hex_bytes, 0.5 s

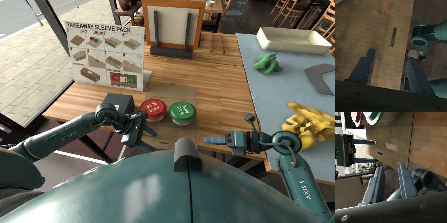R 150 444 211, -82 51 27, 57 80 21, 22. L -61 491 232, 61 79 -6, -11 1 -99, 52. Base. Head 7 52. Camera 507, 0 79 62, 100 0 0

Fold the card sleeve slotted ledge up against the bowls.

78182A86688386FC35CC28357E57B67257FC7539CB800800800800800
